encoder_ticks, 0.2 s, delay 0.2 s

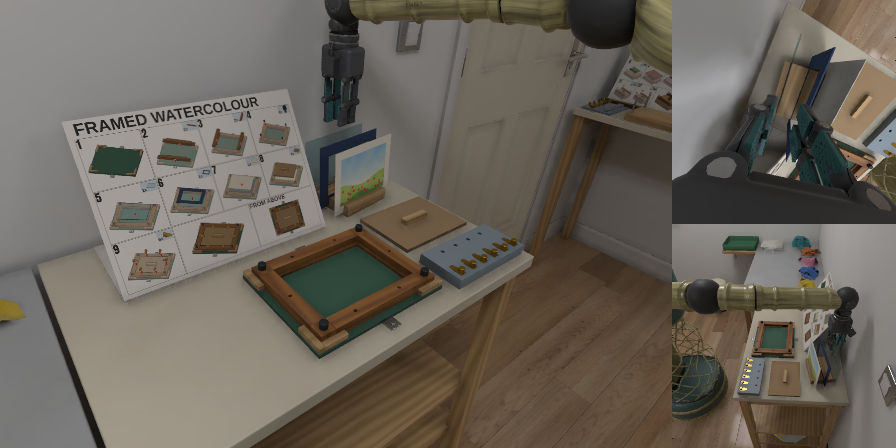R joints 105 24 55 41 121 83 -87, 1022 -343 1000, -1 0 -100, -99 -14 1, 28. Torso joints 627. Camera 289 323 1316, 63 -58 -52, -65 -76 5
3238,2319,2679,2514,3421,2989,1060,28,627

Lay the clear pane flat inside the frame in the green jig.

3229,2316,2675,2514,3414,2975,1068,28,627
